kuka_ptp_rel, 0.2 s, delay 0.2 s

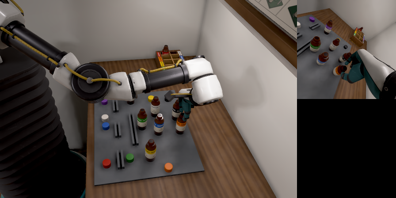R joints 28 57 55 85 -90 -80, 403 -584 108, -1 0 -100, 60 80 0, 16, tips 15 25 124, 15 68 125, 6 44 74, -10 40 66, -21 39 60. Torso joints 447. Base. Camera -144 -911 735, 55 50 -67, 70 -72 3

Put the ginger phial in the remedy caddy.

PTP_REL {A1 0.05, A2 -0.03, A3 -0.05, A4 -0.05, A5 -0.02, A6 -0.02}
GRIP(7.4)
SET_thumb({thumb_x 0.1, thumb_y 2.3, thumb_z 0.0})
SET_index({index_x 1.1, index_y -3.0, index_z 0.1})
